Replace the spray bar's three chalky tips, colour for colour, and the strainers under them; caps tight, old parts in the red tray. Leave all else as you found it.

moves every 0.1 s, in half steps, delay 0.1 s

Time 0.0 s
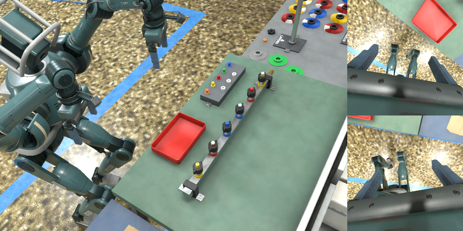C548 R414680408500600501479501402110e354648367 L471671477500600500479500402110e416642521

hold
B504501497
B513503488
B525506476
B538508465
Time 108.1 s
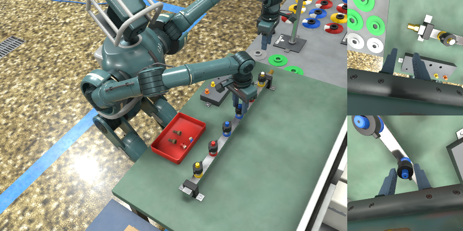C548 R539723456500600500445500584042e468659431 L574706526500600500445500416034e537669589

R500502500
hold
R500494500500492500500
R500482500500476500500
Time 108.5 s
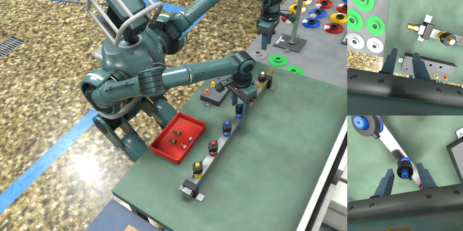C548 R539723456500600500445500584051e468659431 L574706526500600500445500416034e537669589

R500466500500466500500
R498452500500466500500e493486507
R498450500500464500500e493484507
R500462500500464500500e498492504
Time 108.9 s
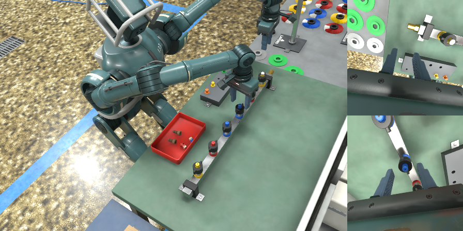C548 R539714456501600500427501568051e467657431 L574706526500600500445500416034e537669589

R500480500500474500500
R500494500500488500500
hold
R500500500
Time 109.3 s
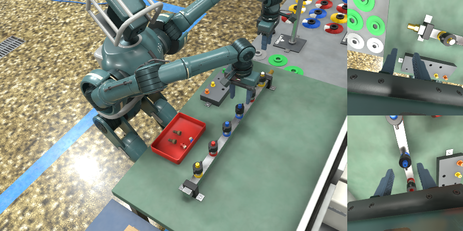C548 R539710456501600500417501555051e467656432 L574706526500600500445500416034e537669589

hold
hold
hold
R502502500
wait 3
B500501500
B500506500
B501512500
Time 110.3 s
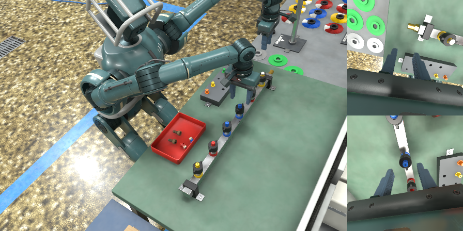C548 R539711456501600500417501555051e467657432 L574706526500600500445500416034e537669589

B501519500
B502524500
B502529500
B502532500
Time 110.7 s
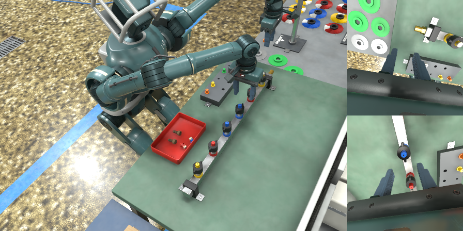C548 R544711462501600500417501555051e471657438 L578706532500600500445500416034e542669595

B502533500
B502534500
B502533500
B502531500
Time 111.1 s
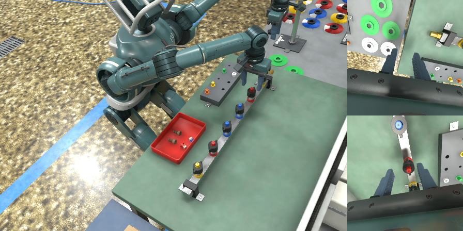C548 R553711474501600500417501555051e480657450 L587706544500600500445500416034e551669607

B502527500
B501523500
B501518500
B501512500
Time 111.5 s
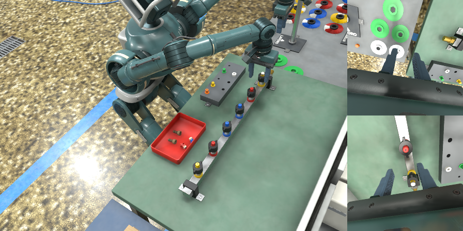C548 R560711484501600500417501555051e488657460 L595706554500600500445500416034e558669616

hold
hold
hold
hold
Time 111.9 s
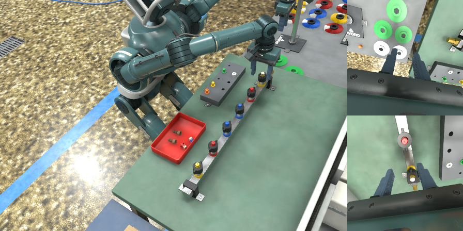C548 R562711486501600500417501555051e490657462 L597706556500600500445500416034e560669619

hold
R505502511
R513504526
R521506543
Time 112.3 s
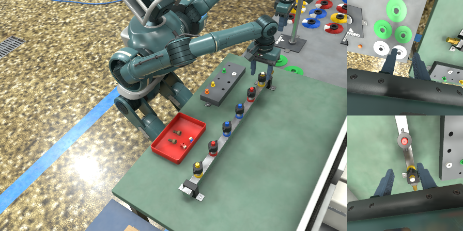C548 R562711487501600500417501555051e490657462 L597706556500600500445500416034e560669619

R526506550
R521506541
R513504528
R506502513
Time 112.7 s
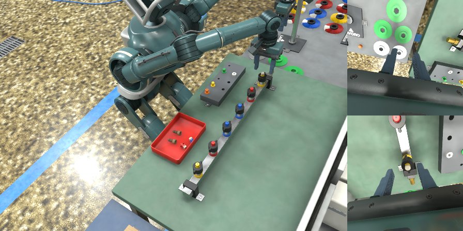C548 R567712496500600500417501555051e496660470 L597706556500600500445500416034e560669619

hold
hold
hold
R496510499
